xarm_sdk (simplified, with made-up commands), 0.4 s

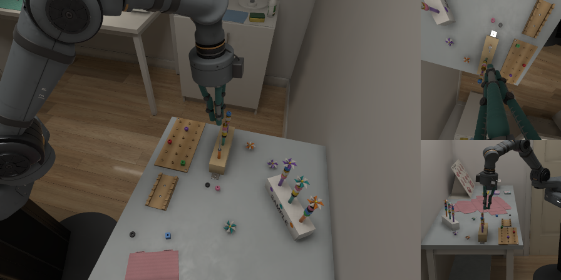R 642 84 175, 10 -4 -99, -81 -58 -6, 14. Base. Camera 536 -385 647, 12 63 -77, 99 -17 1
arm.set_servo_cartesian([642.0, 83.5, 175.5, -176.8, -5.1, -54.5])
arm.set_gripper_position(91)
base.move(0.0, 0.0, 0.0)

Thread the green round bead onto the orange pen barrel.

arm.set_servo_cartesian([643.8, 34.2, 176.8, -177.2, -5.1, -54.6])
arm.set_gripper_position(1)
